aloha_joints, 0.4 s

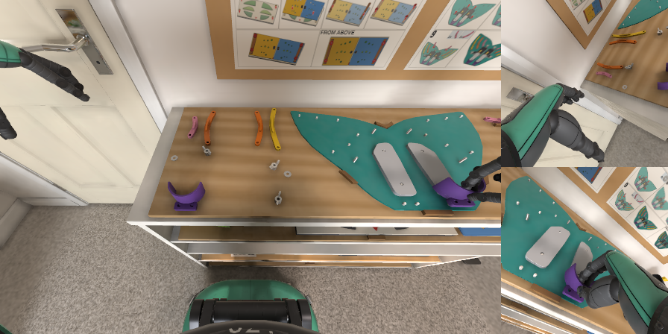R joints 81 134 -84 138 84 -30 12, 341 -448 61, 11 0 -99, 99 -4 11, 0, tips 15 40 123, 23 53 125, 6 53 125, -10 42 56, -22 42 51. L joints 26 61 24 121 85 -100 -6, 429 348 191, 0 0 -100, -85 53 0, 96, tips 15 12 123, 21 -106 124, 4 -106 125, -13 -107 122, -28 -104 102. Torso joints 179. Base. Head 0 43. Camera 170 0 392, 58 0 -82, 0 -100 0
[0.446, 1.071, 0.423, 2.111, 1.492, -1.737, -0.099, 1.00, 0.015, 0.012, 0.123, 0.021, -0.106, 0.124, 0.004, -0.106, 0.125, -0.013, -0.107, 0.122, -0.028, -0.104, 0.102, 1.417, 2.339, -1.473, 2.405, 1.472, -0.531, 0.214, 0.00, 0.015, 0.040, 0.123, 0.023, 0.053, 0.125, 0.006, 0.053, 0.125, -0.010, 0.042, 0.056, -0.022, 0.042, 0.051, 0.179, 0.000, 0.000, 0.000, 0.000, 0.748]

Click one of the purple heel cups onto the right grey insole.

[0.448, 1.073, 0.420, 2.111, 1.492, -1.736, -0.098, 1.00, 0.015, 0.012, 0.123, 0.021, -0.106, 0.124, 0.004, -0.106, 0.125, -0.013, -0.107, 0.122, -0.028, -0.104, 0.102, 1.406, 2.327, -1.505, 2.400, 1.425, -0.500, 0.239, 0.00, 0.022, 0.081, 0.096, 0.019, 0.032, 0.113, 0.004, 0.031, 0.110, -0.011, 0.042, 0.056, -0.021, 0.041, 0.052, 0.179, 0.000, 0.000, 0.000, 0.000, 0.746]
